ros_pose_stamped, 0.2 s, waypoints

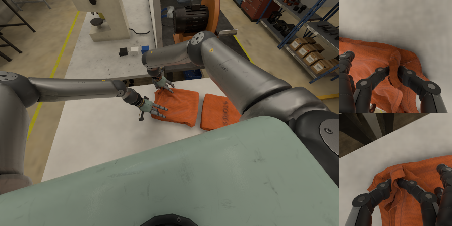R 657 -126 58, 17 -21 -96, -50 -86 9, 1, tips 0 -8 145, 23 78 145, 0 10 147, -23 80 145. L 470 -23 57, -9 -43 -90, 49 77 -42, 1, tips 0 11 145, 23 -78 145, 0 -8 148, -23 -86 142. Base. Camera 117 -18 740, 42 -13 -90, -29 -96 0
right_pose: {position: {x: 0.6567, y: -0.1263, z: 0.0578}, orientation: {x: 0.958, y: -0.253, z: 0.111, w: 0.079}}
right_gripper: {position: 0.0010}
right_thumb: {thumb_x: 0.0000, thumb_y: -0.0085, thumb_z: 0.1455}
right_index: {index_x: 0.0230, index_y: 0.0777, index_z: 0.1449}
right_middle: {middle_x: 0.0000, middle_y: 0.0102, middle_z: 0.1472}
right_ring: {ring_x: -0.0230, ring_y: 0.0796, ring_z: 0.1448}
left_pose: {position: {x: 0.4697, y: -0.0227, z: 0.0569}, orientation: {x: 0.255, y: 0.940, z: -0.227, w: 0.016}}
left_gripper: {position: 0.0014}
left_thumb: {thumb_x: 0.0000, thumb_y: 0.0107, thumb_z: 0.1451}
left_index: {index_x: 0.0230, index_y: -0.0776, index_z: 0.1453}
left_middle: {middle_x: 0.0000, middle_y: -0.0084, middle_z: 0.1477}
left_ring: {ring_x: -0.0230, ring_y: -0.0860, ring_z: 0.1420}
base: {forward: 0.0000, left: 0.0000, turn_left: 0.000}

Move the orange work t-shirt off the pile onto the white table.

right_pose: {position: {x: 0.6563, y: -0.1236, z: 0.0513}, orientation: {x: 0.960, y: -0.249, z: 0.107, w: 0.074}}
right_gripper: {position: 0.0000}
right_thumb: {thumb_x: 0.0000, thumb_y: 0.0063, thumb_z: 0.1385}
right_index: {index_x: 0.0230, index_y: 0.0777, index_z: 0.1448}
right_middle: {middle_x: 0.0000, middle_y: -0.0119, middle_z: 0.1361}
right_ring: {ring_x: -0.0230, ring_y: 0.0800, ring_z: 0.1445}
left_pose: {position: {x: 0.4691, y: -0.0210, z: 0.0527}, orientation: {x: 0.253, y: 0.944, z: -0.211, w: 0.021}}
left_gripper: {position: 0.0000}
left_thumb: {thumb_x: 0.0000, thumb_y: -0.0038, thumb_z: 0.1388}
left_index: {index_x: 0.0230, index_y: -0.0777, index_z: 0.1446}
left_middle: {middle_x: 0.0000, middle_y: 0.0135, middle_z: 0.1361}
left_ring: {ring_x: -0.0230, ring_y: -0.0881, ring_z: 0.1400}
base: {forward: -0.0002, left: -0.0003, turn_left: 0.000}
